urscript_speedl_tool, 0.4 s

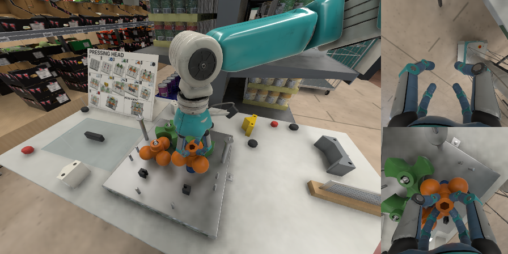R 4 267 217, -1 100 0, -61 -1 -79, 27, tips 0 -20 123, 21 0 123, 0 20 122, -21 0 123. L -464 208 -84, 0 100 1, 39 -1 92, 54, tips 0 34 123, 33 0 123, 0 -34 123, -33 0 123. Base. Head -25 42. Camera 1222, 0 67 74, 100 0 0

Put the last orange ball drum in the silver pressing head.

speedl(in_tool([0.002, -0.002, 0.067, 0.00, 0.00, 0.00]), a=5) # right
rq_move(231) # right
set_thumb([0.000, 0.000, 0.000]) # right
set_index([0.003, 0.000, 0.000]) # right
set_middle([0.000, 0.003, 0.003]) # right
set_ring([0.000, 0.000, 0.000]) # right
speedl(in_tool([0.000, 0.000, 0.000, 0.00, 0.00, 0.00]), a=5) # left
rq_move(146) # left
set_thumb([0.000, 0.000, 0.000]) # left
set_index([0.000, 0.000, 0.000]) # left
set_middle([0.000, 0.000, 0.000]) # left
set_ring([0.000, 0.000, 0.000]) # left
set_base([0.000, 0.000, 0.000])
set_head([0.00, 0.00])
